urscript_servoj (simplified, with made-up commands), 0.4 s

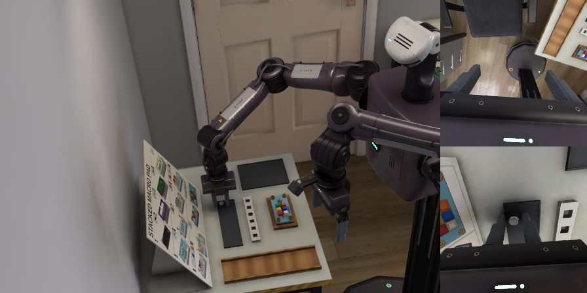R joints 75 52 -99 73 -67 -3 34, 516 -364 24, 0 0 -100, -98 22 0, 28. L joints 161 35 -130 112 -81 53 150, 403 192 442, 0 0 -100, 0 -100 0, 110. Torso joints 773. Base. Camera 877 1077 1532, -20 -74 -65, -94 33 -9
right: servoj([1.3161, 0.9062, -1.7331, 1.2764, -1.1779, -0.0469, 0.5956])
right: rq_move(190)
left: servoj([2.8106, 0.6120, -2.2686, 1.9534, -1.4093, 0.9176, 2.6267])
left: rq_move(0)
set_torso([0.773])
set_base([0.000, 0.000, 0.0000])

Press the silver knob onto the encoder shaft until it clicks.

right: servoj([1.3141, 0.9127, -1.7319, 1.2840, -1.1718, -0.0510, 0.5963])
right: rq_move(250)
